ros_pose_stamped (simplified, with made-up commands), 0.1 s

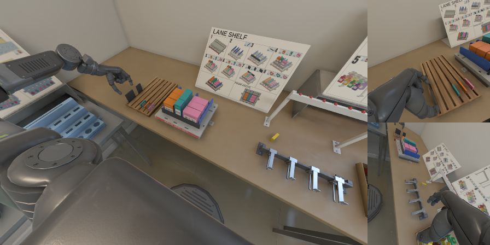R 294 -401 210, 0 0 -100, 71 70 1, 79, tips 15 0 124, 24 94 126, 6 94 125, -10 40 66, -21 39 60. L 369 546 103, 0 -34 -94, -100 2 -1, 41, tips 15 -8 124, 15 -85 125, 6 -43 74, -10 -41 66, -22 -39 60. Base. Head 29 52. Camera 83 37 498, 49 30 -82, 49 -87 -3
right_pose: {position: {x: 0.2939, y: -0.4013, z: 0.2099}, orientation: {x: 0.384, y: 0.923, z: 0.003, w: 0.001}}
right_gripper: {position: 0.0788}
right_thumb: {thumb_x: 0.0147, thumb_y: -0.0003, thumb_z: 0.1244}
right_index: {index_x: 0.0237, index_y: 0.0935, index_z: 0.1255}
right_middle: {middle_x: 0.0063, middle_y: 0.0935, middle_z: 0.1254}
right_ring: {ring_x: -0.0097, ring_y: 0.0402, ring_z: 0.0659}
right_little: {little_x: -0.0215, little_y: 0.0391, little_z: 0.0595}
left_pose: {position: {x: 0.3685, y: 0.5456, z: 0.1029}, orientation: {x: 0.689, y: -0.704, z: 0.124, w: 0.123}}
left_gripper: {position: 0.0409}
left_thumb: {thumb_x: 0.0149, thumb_y: -0.0084, thumb_z: 0.1244}
left_index: {index_x: 0.0149, index_y: -0.0851, index_z: 0.1250}
left_middle: {middle_x: 0.0064, middle_y: -0.0434, middle_z: 0.0743}
left_ring: {ring_x: -0.0099, ring_y: -0.0406, ring_z: 0.0658}
left_little: {little_x: -0.0217, little_y: -0.0386, little_z: 0.0598}
base: {forward: 0.0000, left: 0.0000, turn_left: 0.000}
head: {pan: 0.511, tilt: 0.909}

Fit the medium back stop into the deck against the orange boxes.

right_gripper: {position: 0.0792}
right_thumb: {thumb_x: 0.0147, thumb_y: -0.0001, thumb_z: 0.1244}
right_index: {index_x: 0.0236, index_y: 0.0934, index_z: 0.1255}
right_middle: {middle_x: 0.0063, middle_y: 0.0937, middle_z: 0.1254}
right_ring: {ring_x: -0.0097, ring_y: 0.0402, ring_z: 0.0658}
right_little: {little_x: -0.0210, little_y: 0.0391, little_z: 0.0590}
left_pose: {position: {x: 0.3706, y: 0.5444, z: 0.1034}, orientation: {x: 0.688, y: -0.704, z: 0.124, w: 0.123}}
left_thumb: {thumb_x: 0.0147, thumb_y: -0.0078, thumb_z: 0.1244}
left_index: {index_x: 0.0149, index_y: -0.0853, index_z: 0.1250}
left_middle: {middle_x: 0.0056, middle_y: -0.0434, middle_z: 0.0744}
left_ring: {ring_x: -0.0099, ring_y: -0.0409, ring_z: 0.0660}
left_little: {little_x: -0.0215, little_y: -0.0386, little_z: 0.0597}
base: {forward: 0.0000, left: 0.0001, turn_left: 0.000}
